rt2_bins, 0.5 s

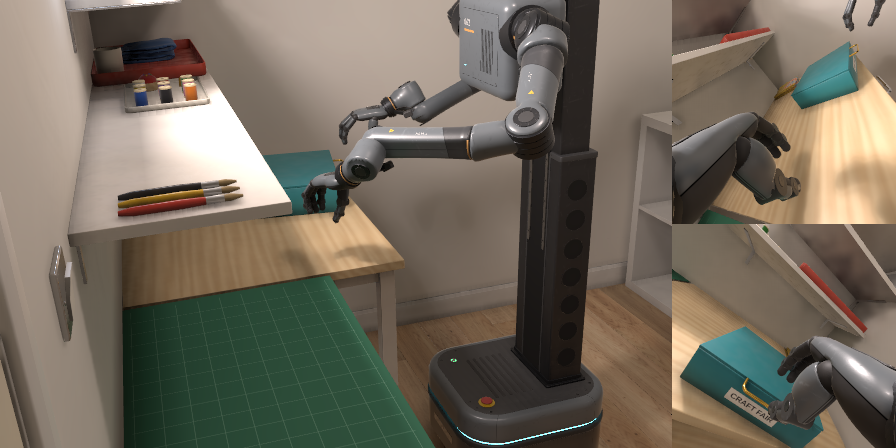R 374 -346 940, 43 -7 -90, 89 -16 44, 38, tips 16 20 123, 26 74 125, 6 74 125, -15 74 121. L 582 125 918, 12 -23 -97, -48 84 -26, 40, tips 17 -18 124, 26 -75 125, 6 -75 124, -15 -76 121. Base. Camera 979 1785 1581, -22 -90 -38, -96 27 -6

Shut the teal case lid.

0 120 129 148 128 128 128 99 128 123 128 129 133 128 128 133 128 127 133 128 128 128 128 128 128 128 148 128 128 128 128 128 128 128 128 128 128 128 128 128 128 128
